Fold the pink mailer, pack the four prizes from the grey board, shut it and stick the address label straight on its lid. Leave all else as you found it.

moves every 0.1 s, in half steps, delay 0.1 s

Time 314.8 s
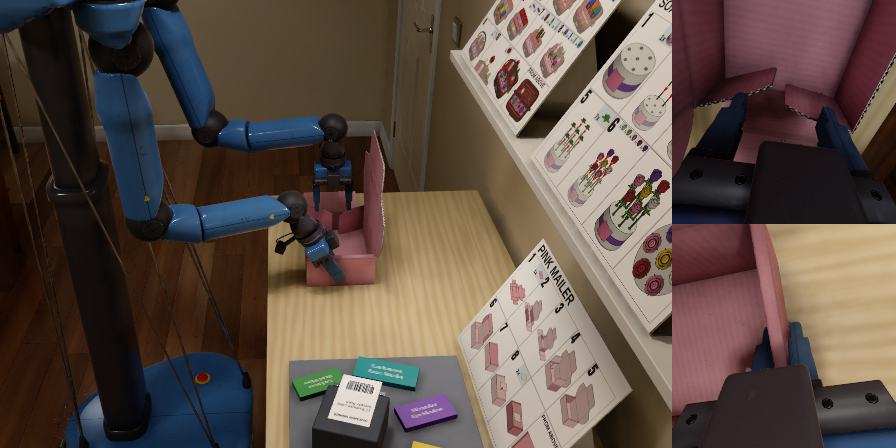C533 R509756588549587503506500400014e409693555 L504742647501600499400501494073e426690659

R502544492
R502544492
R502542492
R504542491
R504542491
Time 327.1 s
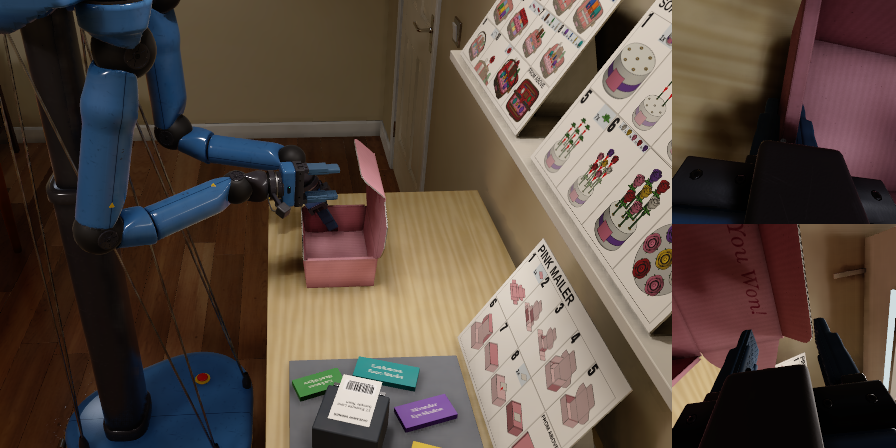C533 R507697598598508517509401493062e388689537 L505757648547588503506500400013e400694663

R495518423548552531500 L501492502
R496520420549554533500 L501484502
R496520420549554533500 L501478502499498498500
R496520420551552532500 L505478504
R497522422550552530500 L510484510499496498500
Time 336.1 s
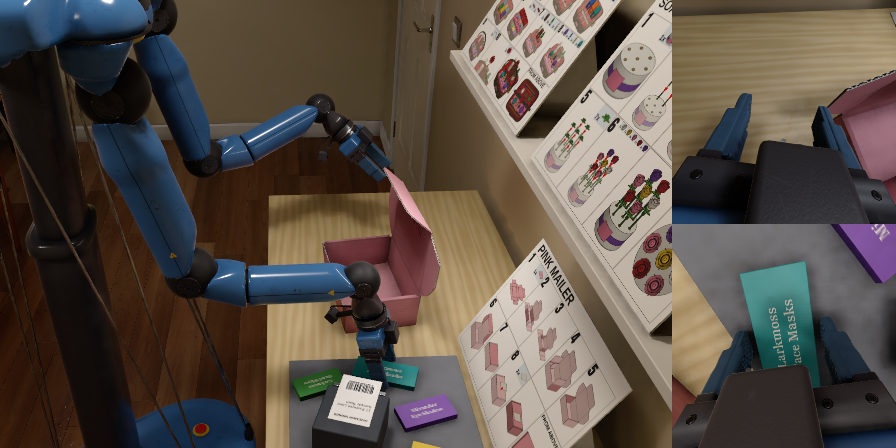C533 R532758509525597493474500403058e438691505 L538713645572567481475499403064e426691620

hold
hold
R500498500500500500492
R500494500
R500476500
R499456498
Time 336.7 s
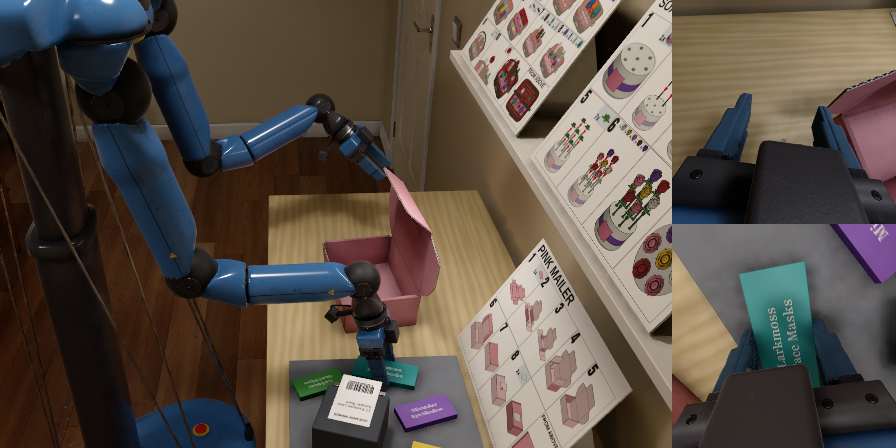C533 R532756509525597493474500403057e438691505 L538713645572567481475499403064e426691620

R497436499
R498422501
R500416500
R502420499500500500500
R500452500
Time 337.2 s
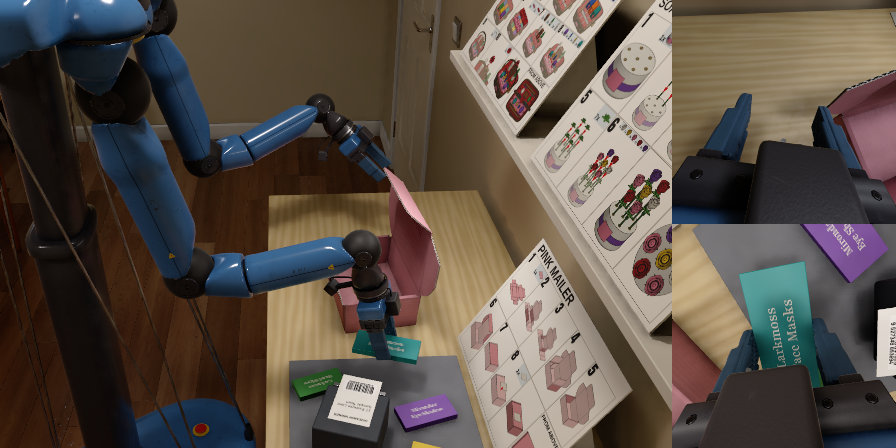C533 R531734508525597494474500403057e438691505 L538713645572567481475499403064e426691620

R500484500
hold
hold
R507498542500474500500
R512496586500448500500
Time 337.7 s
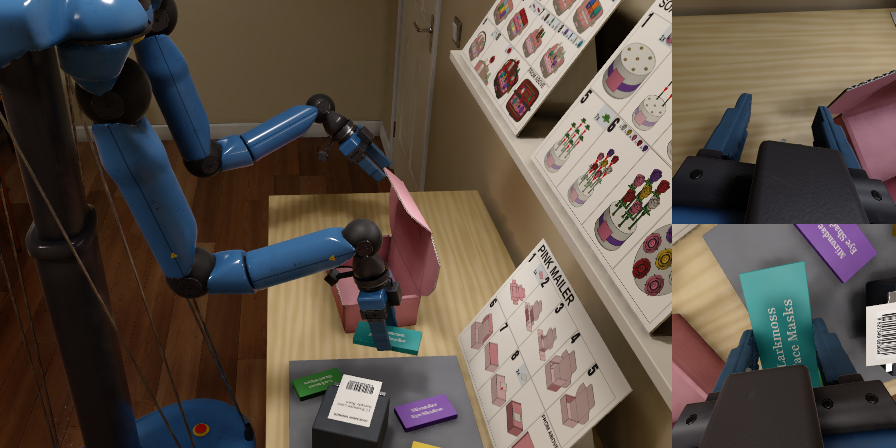C533 R532733512525597496482500402057e439691506 L538713644572567481475499403064e426691620

R510494608500442500500
R504494618502450499500
R494496628502470499500
R483498637500488500500
R475498640
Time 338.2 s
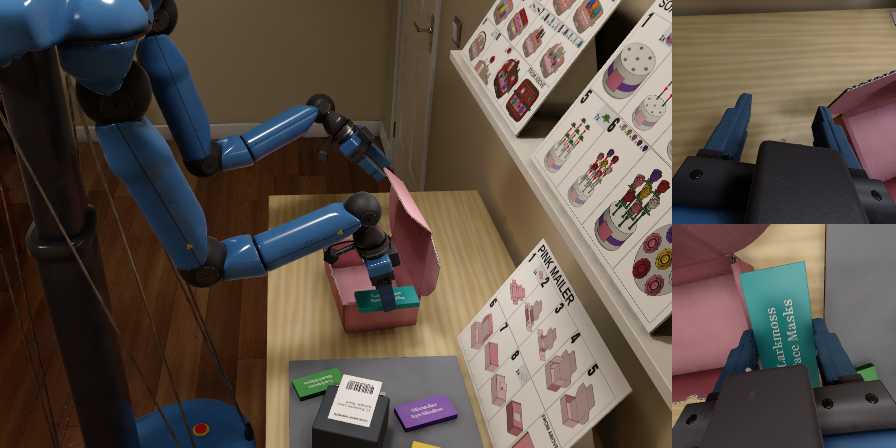C533 R532733546525597504518499402057e443689514 L538713645572567481475499403064e426691620

R475498640
R475500640
R477504635
R480530615
R485558590
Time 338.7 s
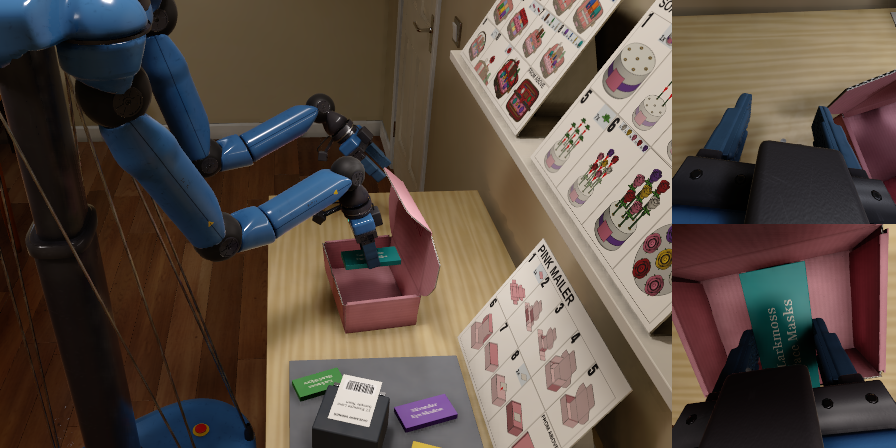C533 R525735582525597504518499402057e449684529 L538713645572567481475499403064e426691620

R492570548
R498572513
R501572497
R500568496
R501548497
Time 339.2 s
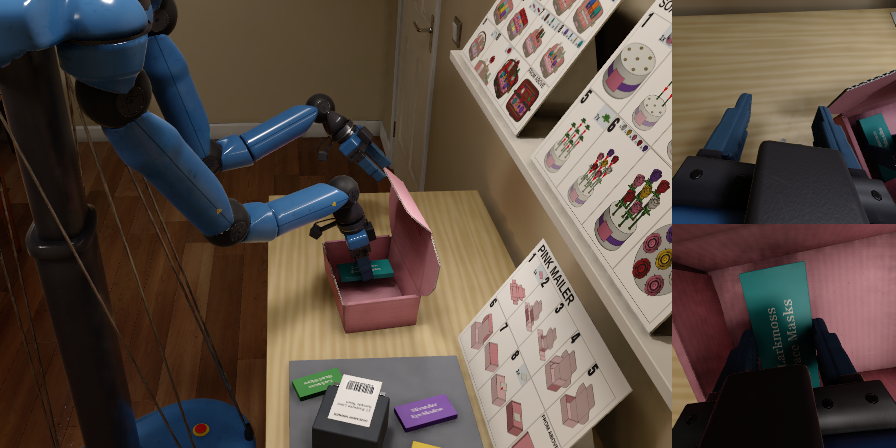C533 R524755589525597504518500402057e451681534 L538713644572567481475499403064e426691620

R502526499
R502512499
R499508498500500500515
hold
hold
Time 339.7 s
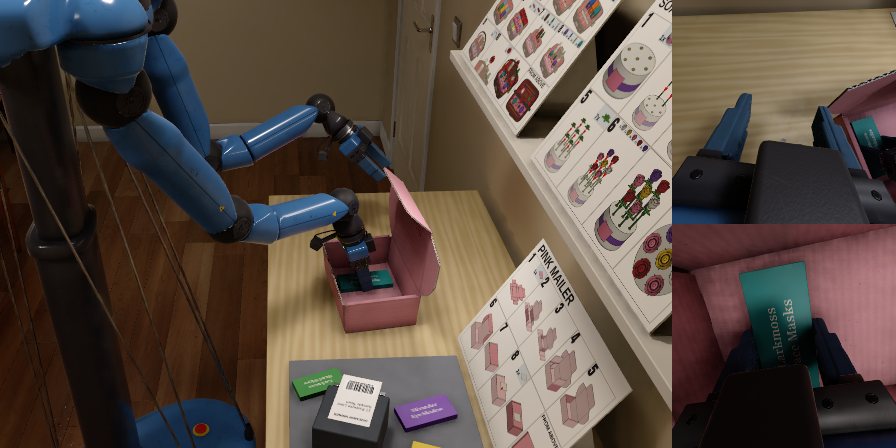C533 R524759589525597505519500402067e452681535 L538713645572567481475499403064e426691620

hold
R499490498
R500436500
R502382495
R504374466
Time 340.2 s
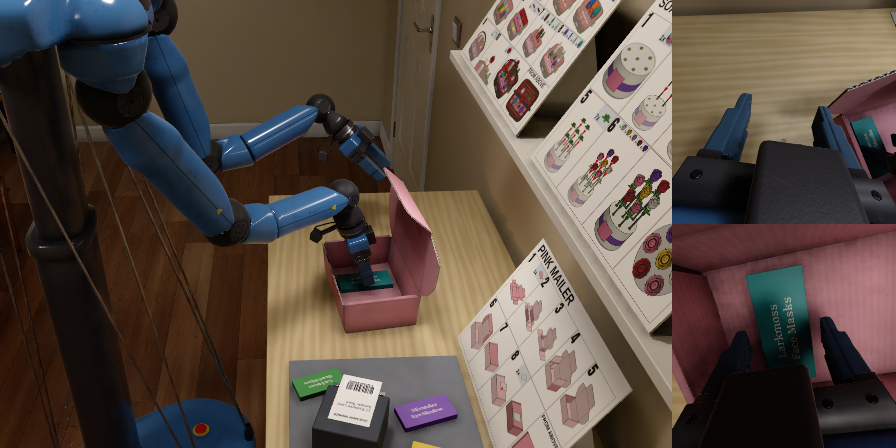C533 R525746588526597505519500402072e450682532 L538713645572567481475499403064e426691620

R510398431
R517442393
R523482365
R523500353
R525500353500500500506
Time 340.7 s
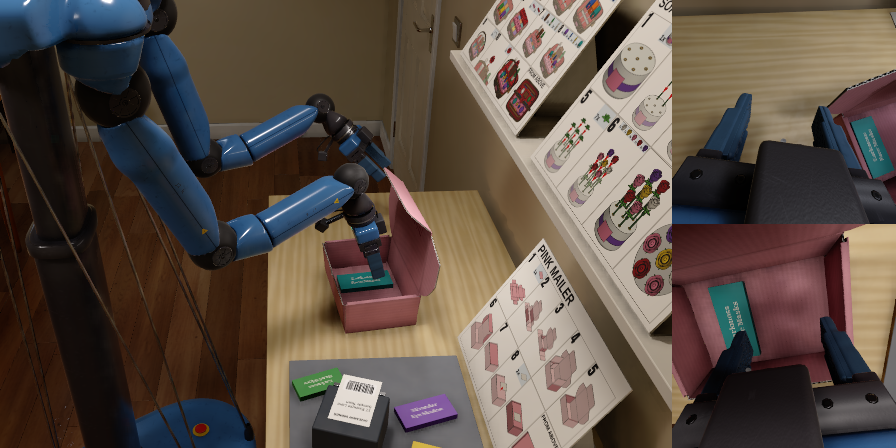C533 R529732559525597505519500402072e445688518 L538713645572567481475499403064e426691620

R525500353500502500500
R525502353498506501500
R526502354497514499500
R532502356499520498500
R533504355500524500497
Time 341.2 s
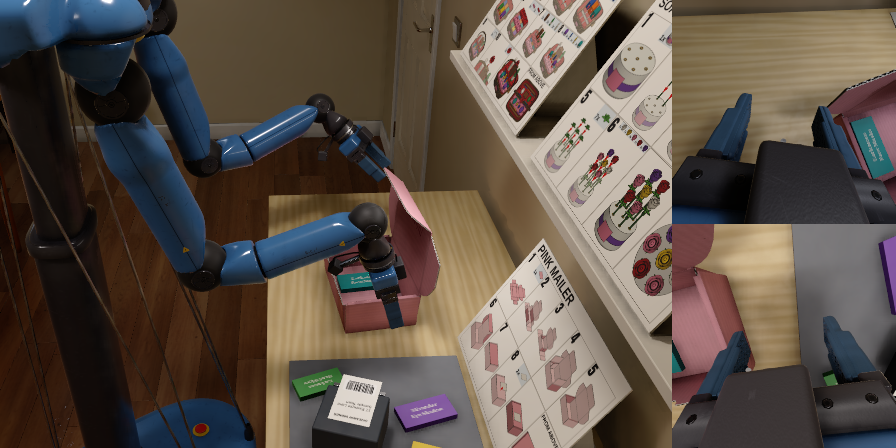C533 R537732519526597503510501400078e444690507 L538713645572567481475499403064e426691620

R533504355498526501500
R533504355497526499500
R533504355497526499500
R535502354498526501500
R534502352498526501500
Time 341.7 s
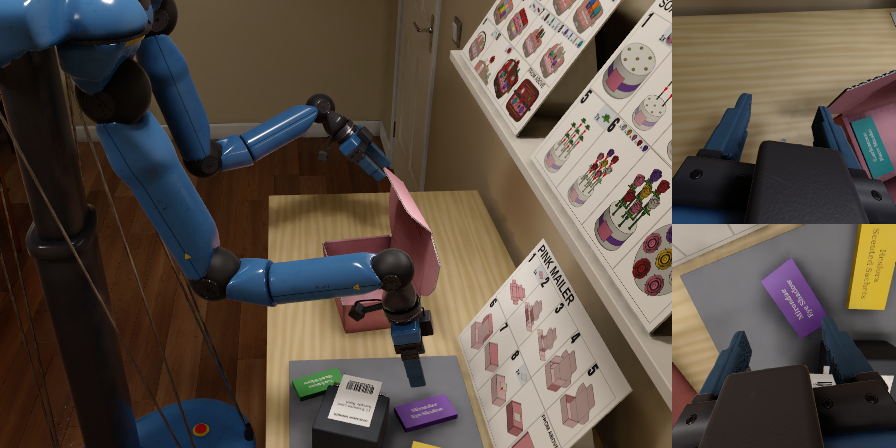C533 R546733479525597497486501401075e453686496 L538713645572567481475499403064e426691620

R534502352499526498500
R531502363499524498500
R519500417498514501500
R505498472498506501500
hold
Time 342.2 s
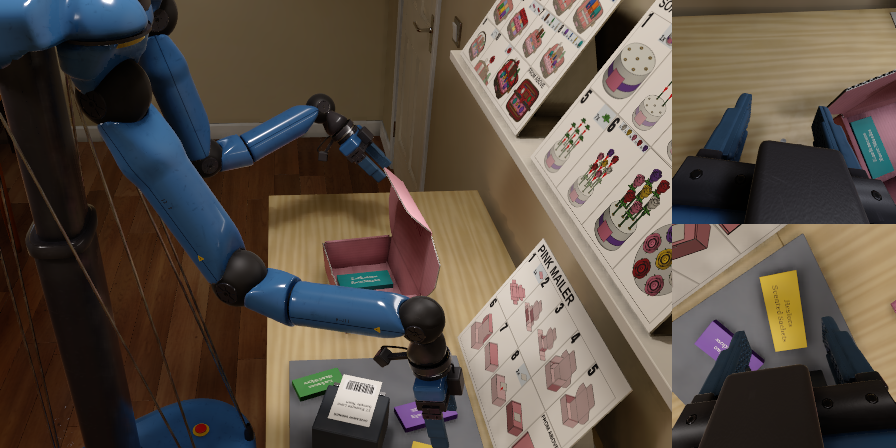C533 R552734452524597493470501405075e463679485 L538713644572567481475499403064e426691620

hold
hold
hold
R506528499500498500505
R509556500
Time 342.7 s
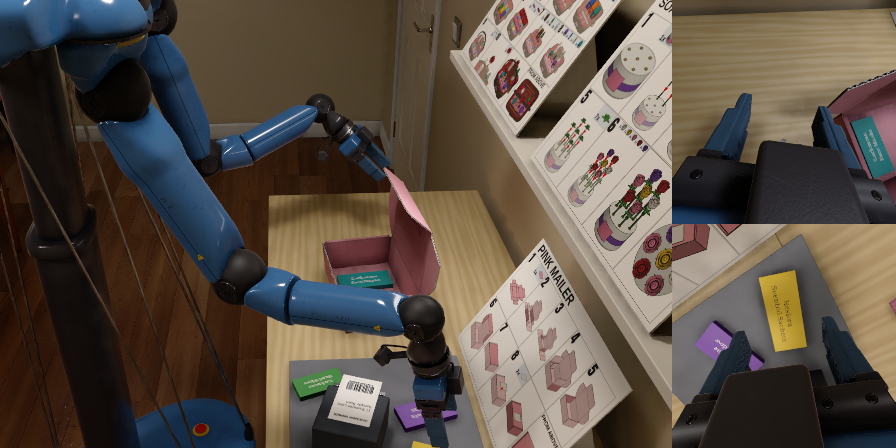C533 R553736452525597492470500405075e464679486 L538713645572567481475499403064e426691620

R507564501500498500500
R503560501
R501560502499500498497
R498560501
R498544501
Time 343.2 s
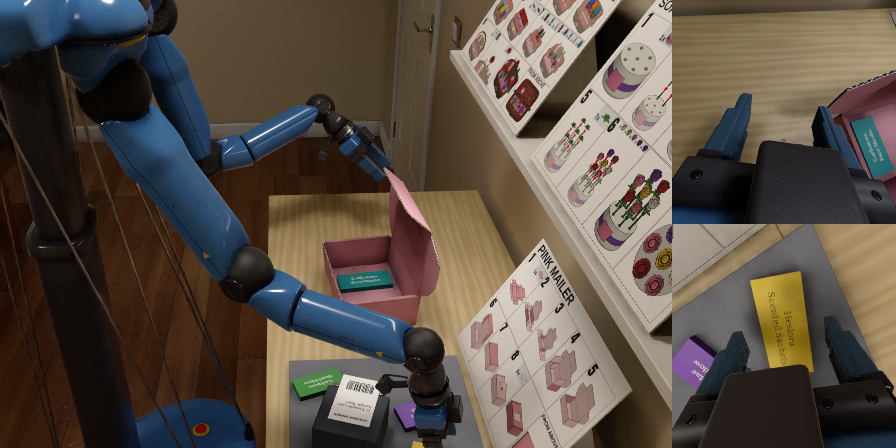C533 R553754453525597492471500404080e467676484 L538713645572567481475499403064e426691620

R500524500500500500466
R500512500
R500506500
hold
hold
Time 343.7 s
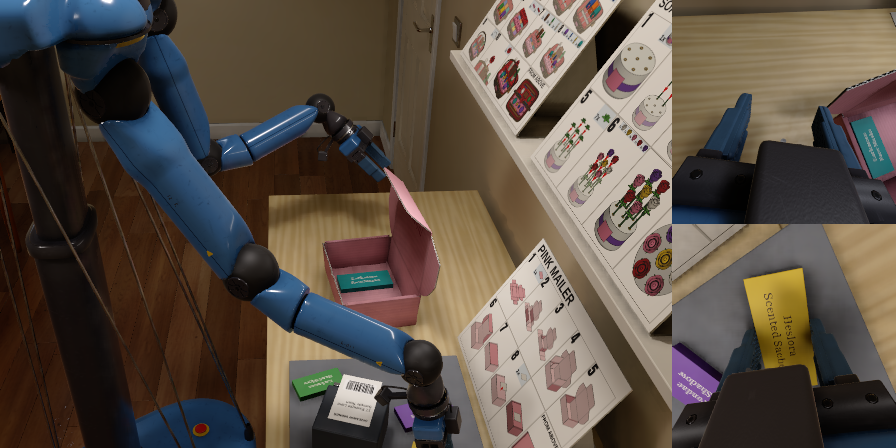C533 R554757453525597493471500404052e469675484 L538713645572567481475499403064e426691620

hold
R500504500500500500493
R500502500500500500504
R500496500
R500480500
R500458500
R497436499
R497420499
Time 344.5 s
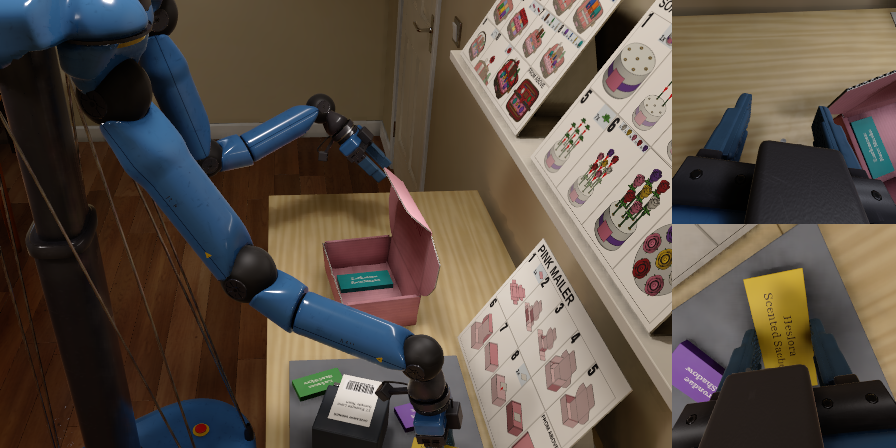C533 R554751453525597493471500404052e466677485 L538713644572567481475499403064e426691620

R498414501
R500420500
R502452499
R502484499
hold
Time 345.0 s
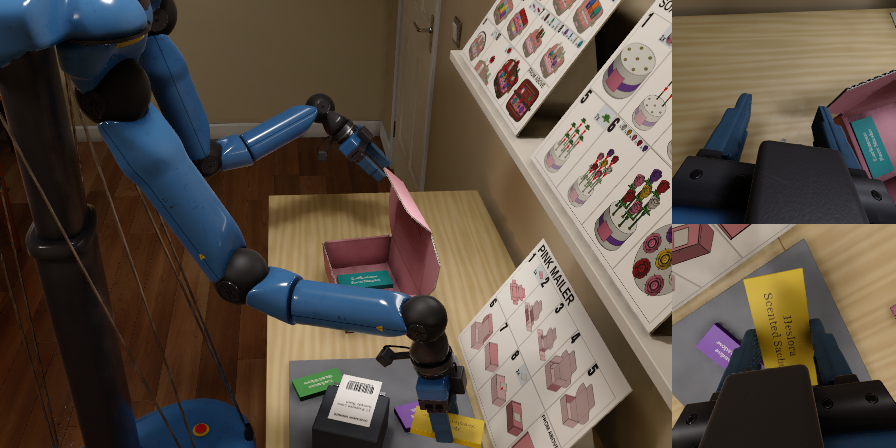C533 R553734453525597493471500404052e464678485 L538713645572567481475499403064e426691620

hold
hold
hold
R498498501
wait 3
R486498558500490500500
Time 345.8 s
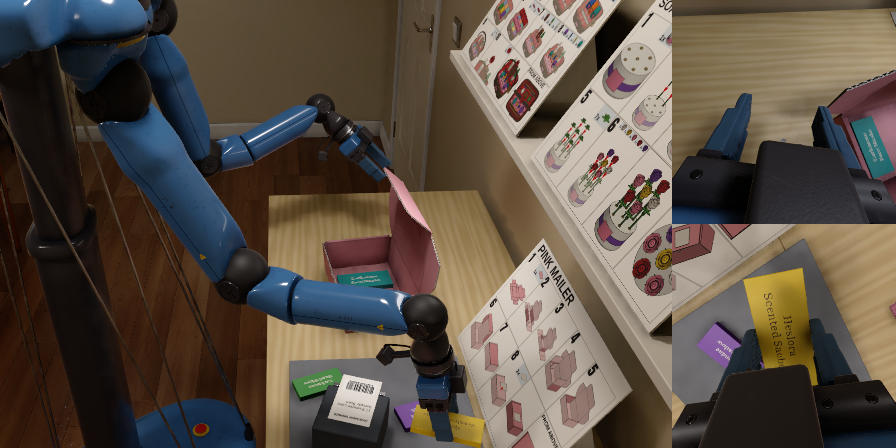C533 R553733453525597493471500404052e464678485 L538713645572567481475499403064e426691620

R469496616500478500500
R462498641500474500500
R464498640500476500500
R466498639500476500500
R466498639502474499500
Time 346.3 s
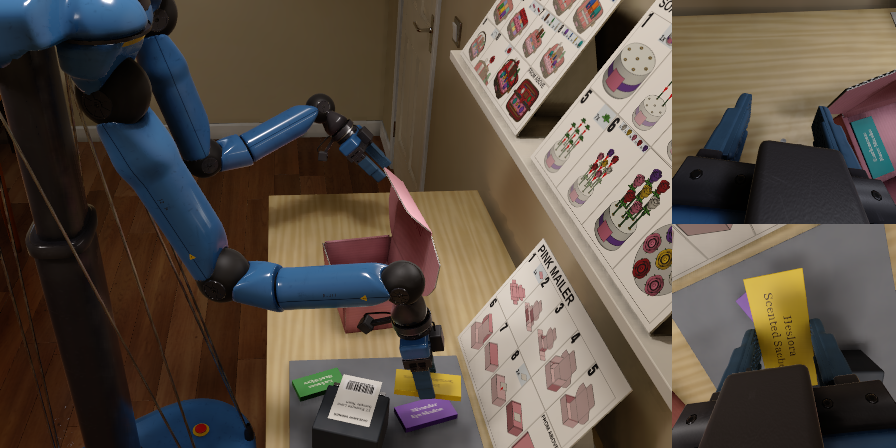C533 R546733484526596497490499401052e451687499 L538713645572567481475499403064e426691620

R465500637503474501500
R465500637501476502500
R466498639501476502500
R464498640503478501500
R468498640502484499500
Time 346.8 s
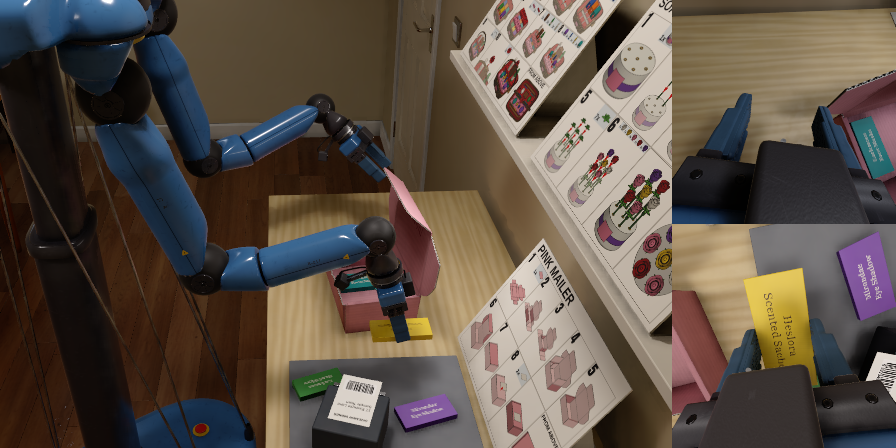C533 R536732521526597503513499401052e443690508 L538713644572567481475499403064e426691620

R473500639500490500500
R477500639
R480504636
R482530619503500501500
R486558592
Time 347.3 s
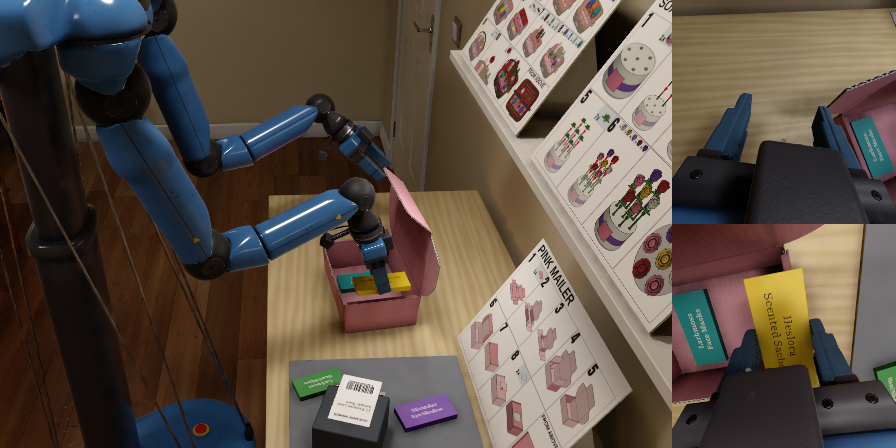C533 R530733558526597504518499402052e445688519 L538713645572567481475499403064e426691620

R491572550
R495572516
R497572499
R498570496
R499550498
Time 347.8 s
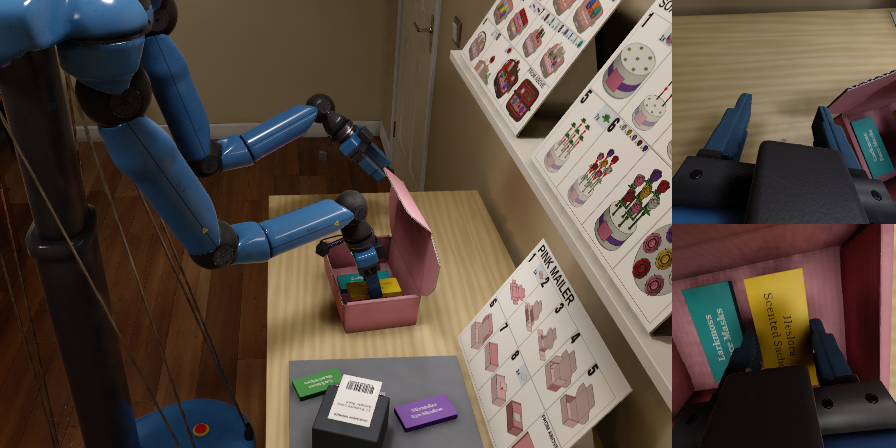C533 R528753568525597505518500402052e447687522 L538713645572567481475499403064e426691620

R500526500
R500512500
R500506500500500500516
hold
hold
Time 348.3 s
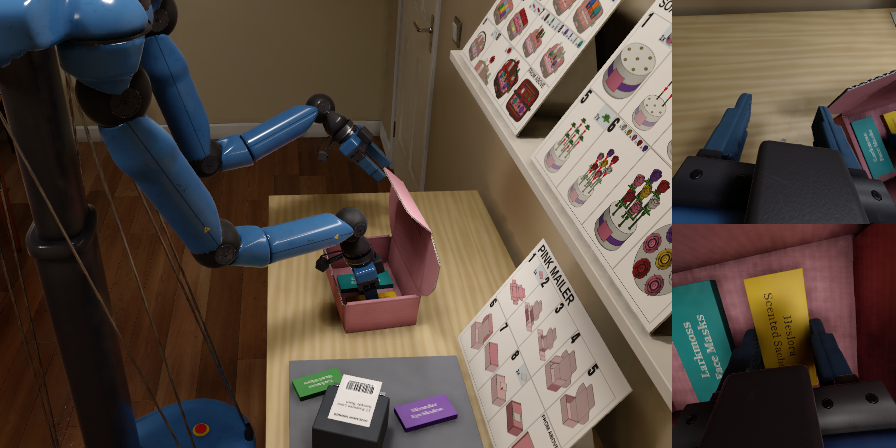C533 R528759568525597505518500402052e447686523 L538713645572567481475499403064e426691620

hold
R500490500
R500438500
R502384495
R504376469
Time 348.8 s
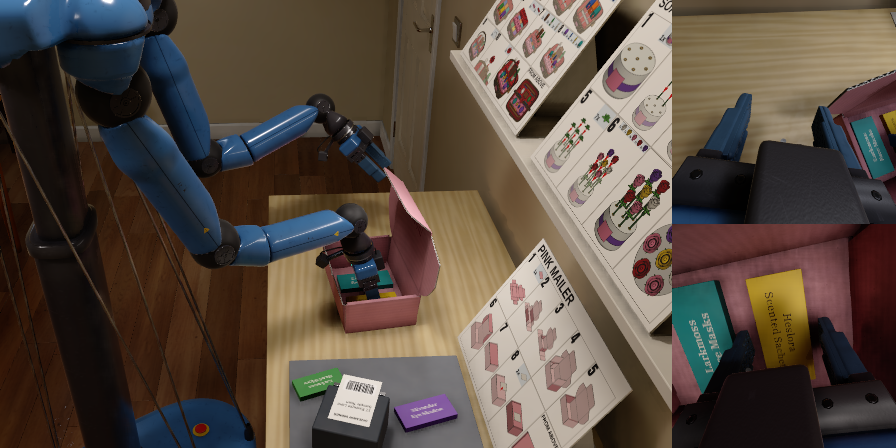C533 R528750568526597505518500402068e446687521 L538713645572567481475499403064e426691620

R508398434
R515440397
R519480367498500501510
R524502355498498501500
R528504353500496500500
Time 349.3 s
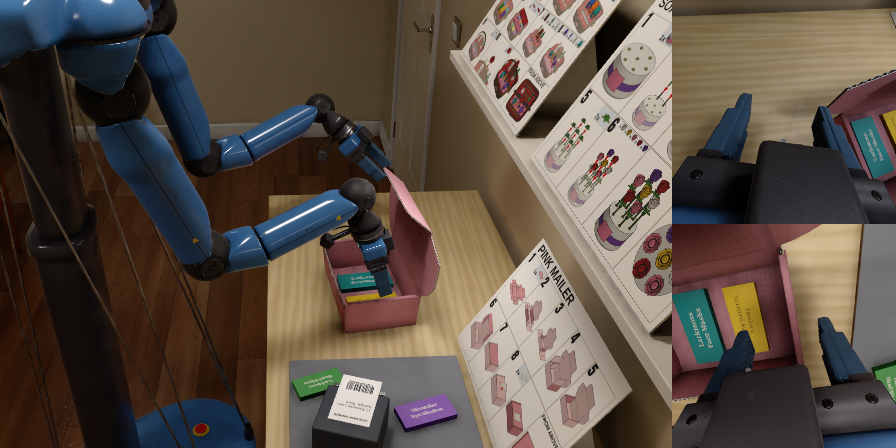C533 R532732543525597505519500402068e443689512 L538713645572567481475499403064e426691620

R533502358500494500500
R535504358497490499500
R538506359497488499500
R540506358500490500500
R540504358500490500500
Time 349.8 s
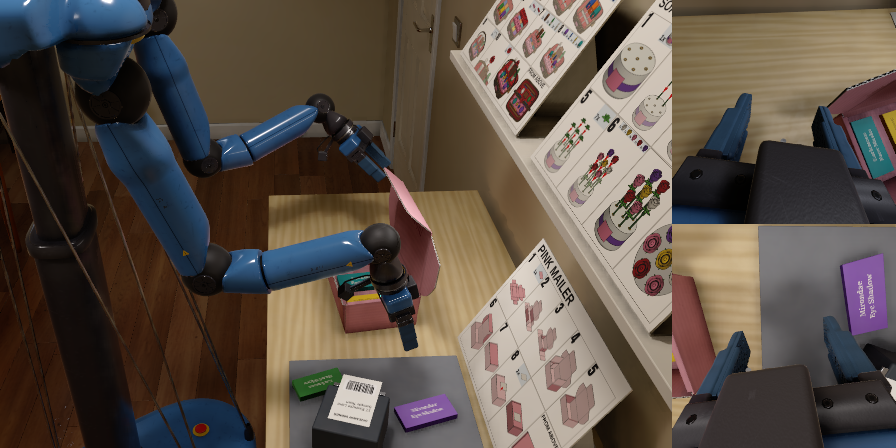C533 R542733504525597508527501404078e449688501 L538713645572567481475499403064e426691620

R536504369497490499500
R523502420497494499500
R506500474
hold
hold
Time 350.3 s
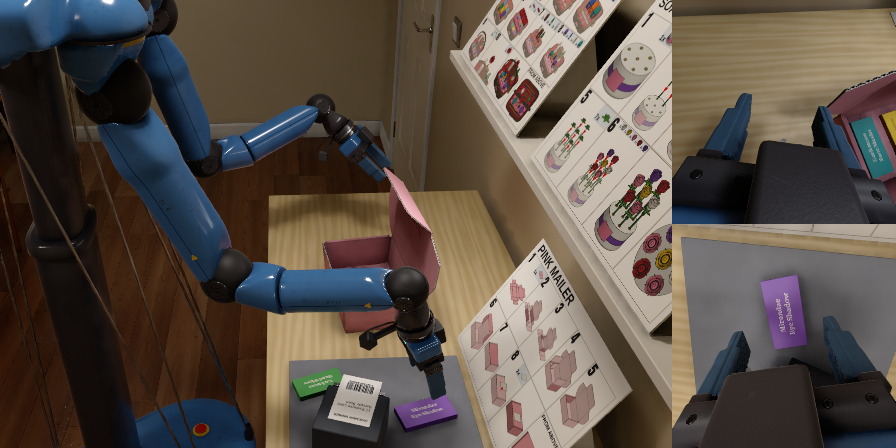C533 R548734481524597509533500405078e456684494 L538713644572567481475499403064e426691620

hold
hold
hold
R502502499
hold
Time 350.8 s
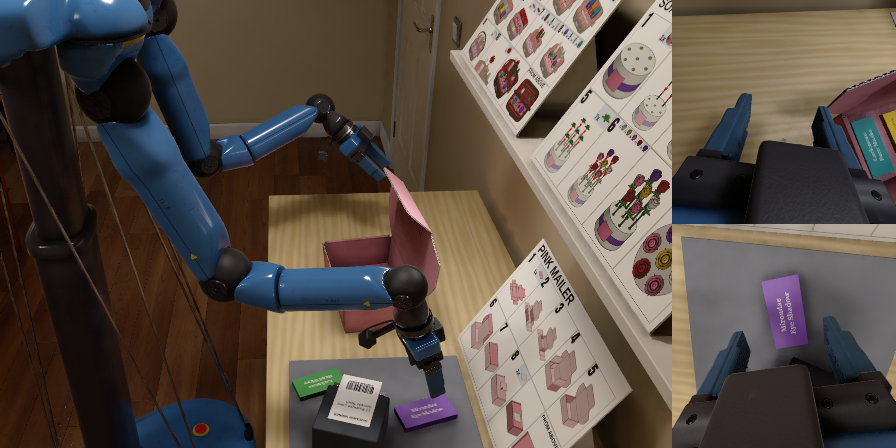C533 R548734481525597508532500405078e456684495 L538713644572567481475499403064e426691620

hold
hold
R501526502500498500500
R504554503
R504564503
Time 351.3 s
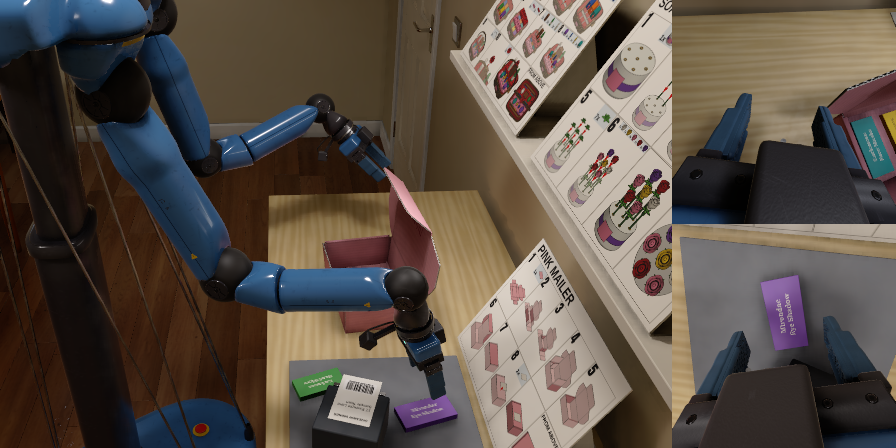C533 R548738482524597508533500406078e456684495 L538713645572567481475499403064e426691620

R503562501
R500562500
R500558500
R500542500
R498526501500500500470
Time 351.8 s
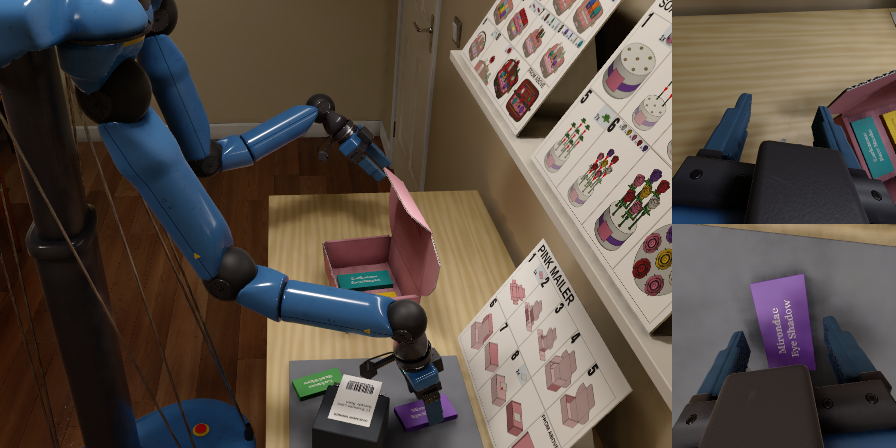C533 R549755482524597509533500406078e458683494 L538713645572567481475499403064e426691620

R498514501
hold
R500500500
R499500498
hold
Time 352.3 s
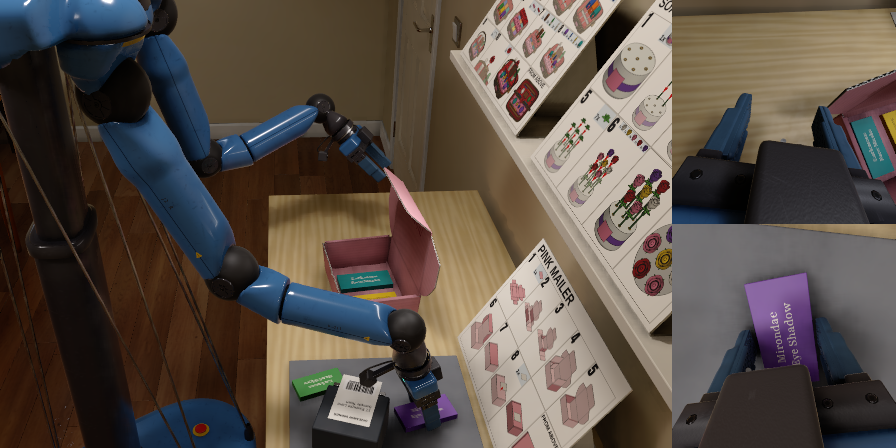C533 R549758482524597509533500406055e459683494 L538713645572567481475499403064e426691620

hold
R500498500
R500494500500500500492
R500476500
R498456501
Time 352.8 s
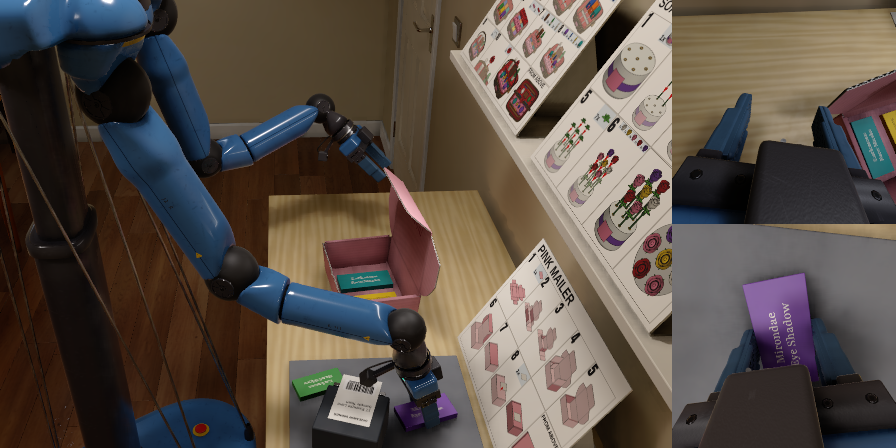C533 R549756482524597509533500406055e458683494 L538713645572567481475499403064e426691620

R498436501
R500422500
R502414499
R500420500
R500452500
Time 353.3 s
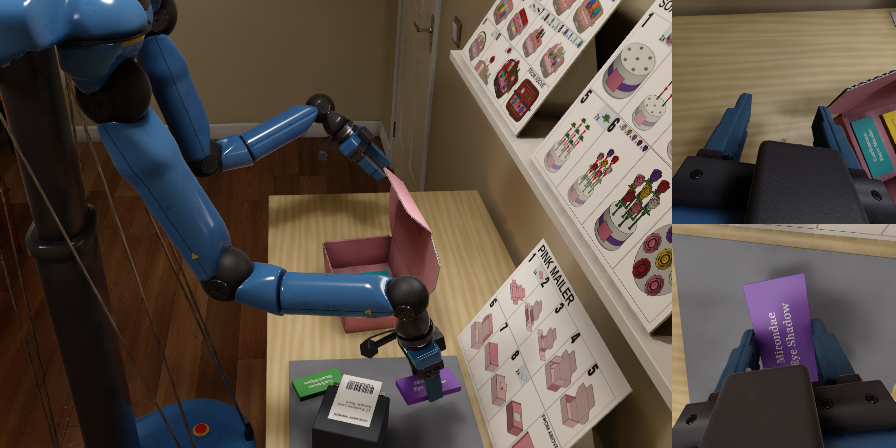C533 R549735482524597508533500406055e457684495 L538713645572567481475499403064e426691620

R500484500
hold
hold
R485498553500504500500
R468496606500510500500
R457496627500512500500
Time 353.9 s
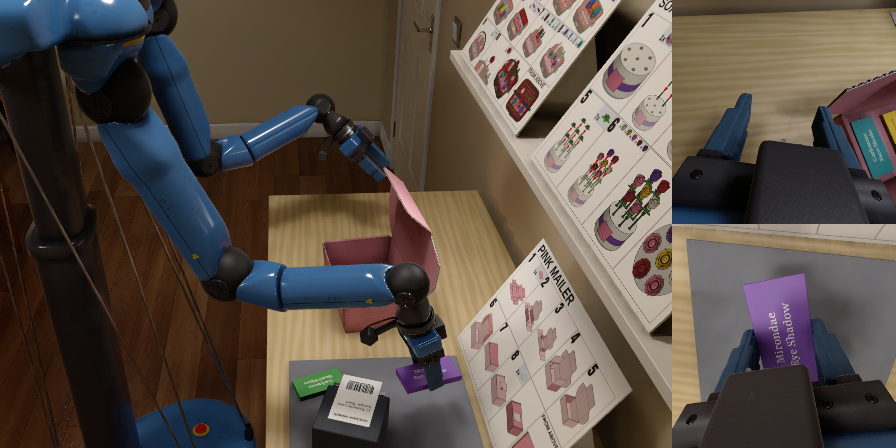C533 R547733490524597508531500405055e452686499 L538713644572567481475500403064e426691620

R460496628502512499500
R461498626502512499500
R462498623500510500500
R464498624501508502500
R471498627503506501500
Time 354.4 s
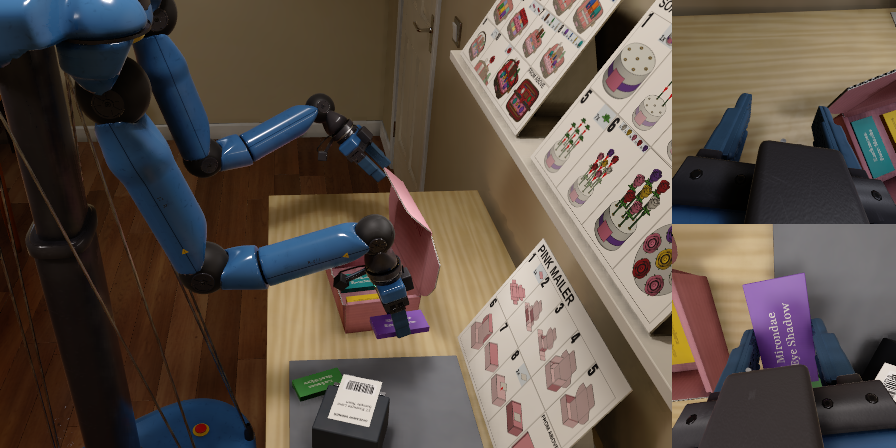C533 R536732525526597504520499402055e443690509 L538713645572567481475499403064e426691620

R476500629
R477500630
R479498629
R479498629
R479498629
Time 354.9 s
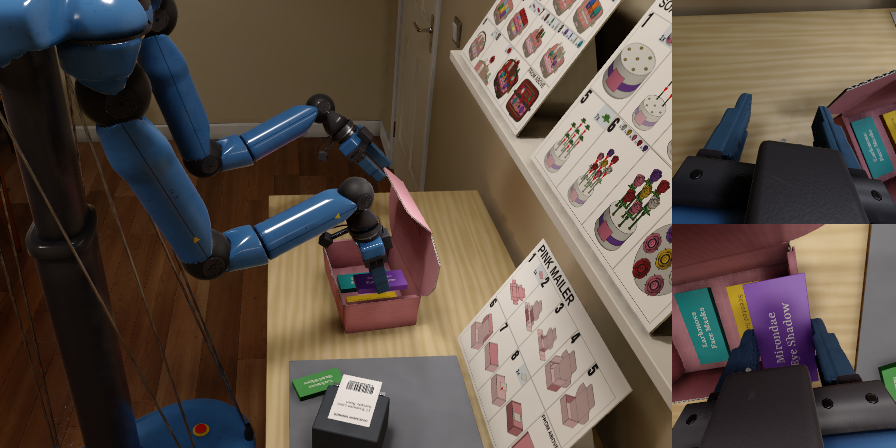C533 R529732560526597505518500402055e445687520 L538713645572567481475499403064e426691620

R479504625
R482530605
R486556580
R493562542
R498558513
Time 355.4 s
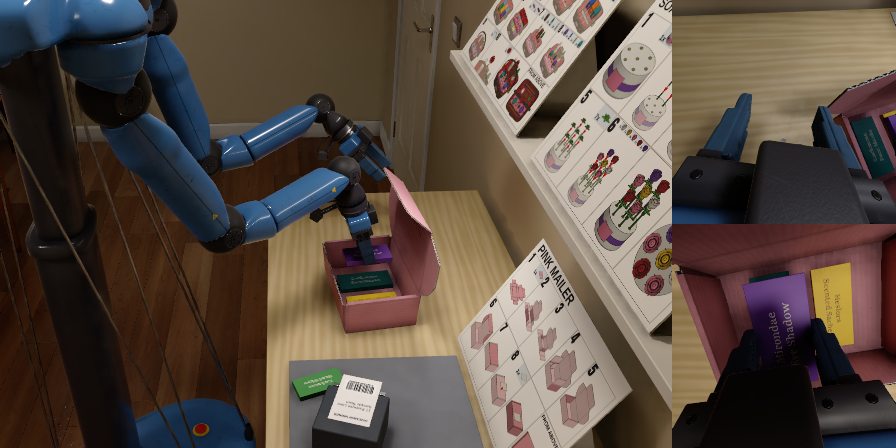C533 R524741589525597505518500402055e450682533 L538713645572567481475499403064e426691620

R501556497
R500554496500500500500
R501540497
R500524500
R500512500
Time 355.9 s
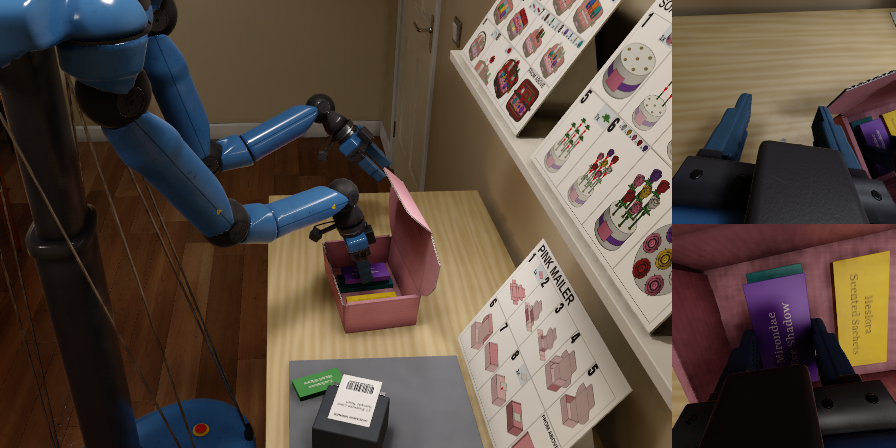C533 R524754589525597505518500402055e451681534 L538713644572567481475499403064e426691620

R500506500500500500515
hold
hold
hold
hold
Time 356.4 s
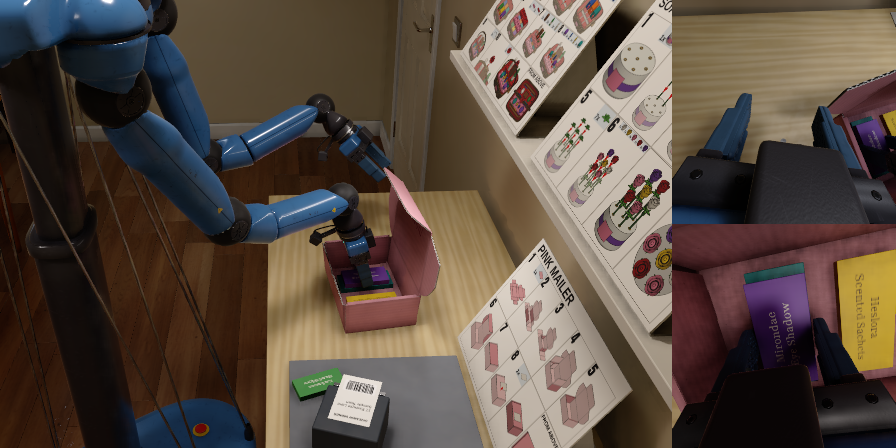C533 R524756589525597505518500402070e451681534 L538713645572567481475499403064e426691620

hold
R500490500
R500438500
R501388490
R505390454
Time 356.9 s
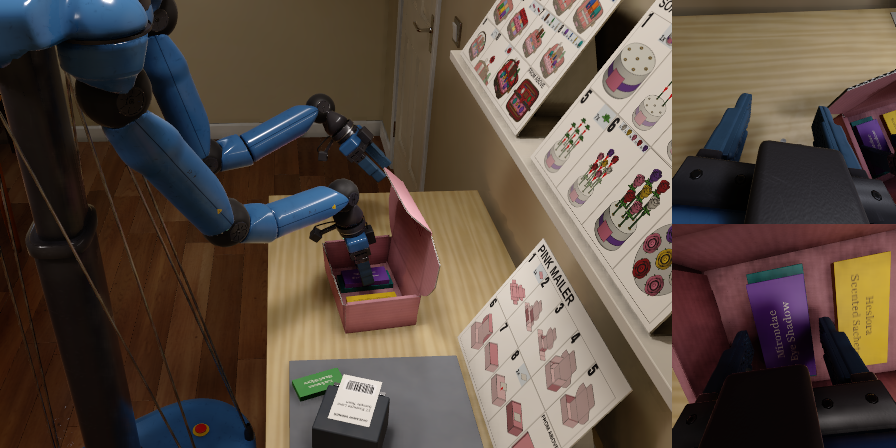C533 R524746589526597505518500402070e450683532 L538713645572567481475499403064e426691620

R513420414
R518458381
R524488362
R524500355
R520502355500500500505
